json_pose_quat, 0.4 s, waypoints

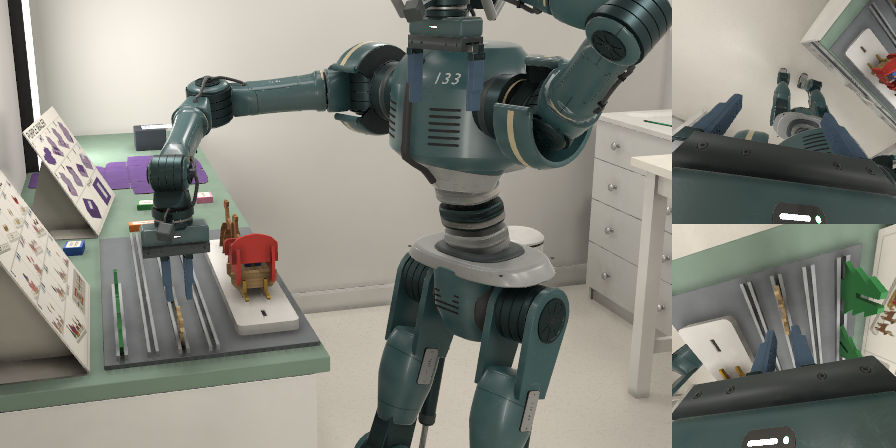R 522 -172 93, -1 0 -100, 91 -41 -1, 22. L 237 166 431, 0 0 -100, 0 -100 0, 110. Base. Camera 1205 1122 620, -60 -75 -27, -78 62 -1
{"right": {"position": [0.522, -0.172, 0.093], "rotation": [0.003, -0.838, -0.545, 0.007], "gripper": 0.022}, "left": {"position": [0.237, 0.166, 0.431], "rotation": [0.001, 1.000, 0.001, 0.000], "gripper": 0.110}, "base": [0.000, 0.000, 0.000]}

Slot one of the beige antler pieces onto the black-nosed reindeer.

{"right": {"position": [0.527, -0.169, 0.041], "rotation": [0.002, -0.838, -0.545, 0.002]}}
